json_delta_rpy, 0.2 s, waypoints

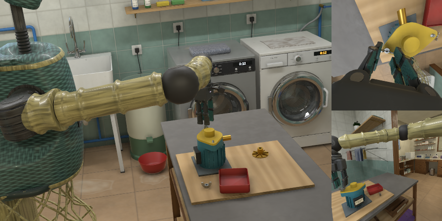R 662 215 193, 0 0 -100, -43 -90 0, 32. Camera 630 -1586 934, -7 93 -36, 100 4 -9

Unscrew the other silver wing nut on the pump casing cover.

{"arm": {"position": {"x": 0.3, "y": -0.1, "z": -1.9}, "rotation": {"roll": -0.1, "pitch": 0.2, "yaw": -25.6}}}
